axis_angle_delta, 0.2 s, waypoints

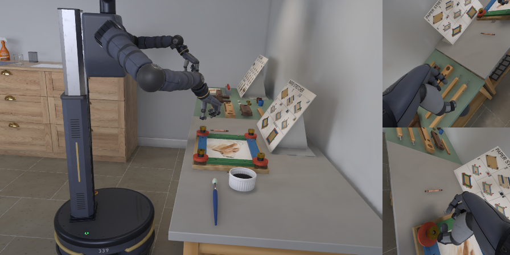R 496 -210 97, 2 0 -100, 86 50 2, 16, tips 17 24 107, 17 67 108, 6 44 74, -10 40 66, -21 39 60. L 513 302 224, 1 0 -100, -82 57 -1, 28, tips 15 -17 125, 15 -77 126, 6 -43 74, -10 -40 66, -21 -39 60. Base. Camera 120 -1543 501, 20 93 -31, 98 -20 4

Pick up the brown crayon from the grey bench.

right position: 2.3 1.3 0.2; rotation: 0.03 0.01 -1.00 14.0; gripper: 1.4; thumb: 0.0 -0.1 -0.1; index: 0.1 -0.4 -0.2; middle: 0.0 0.0 -0.1; ring: 0.0 0.0 -0.1; little: 0.1 0.0 0.0
left position: 0.0 0.0 0.0; thumb: 0.0 0.0 0.0; index: 0.1 0.0 0.0; middle: 0.0 0.0 0.0; ring: 0.0 0.0 0.0; little: 0.0 0.0 0.0
base: 0.0 0.0 0.0
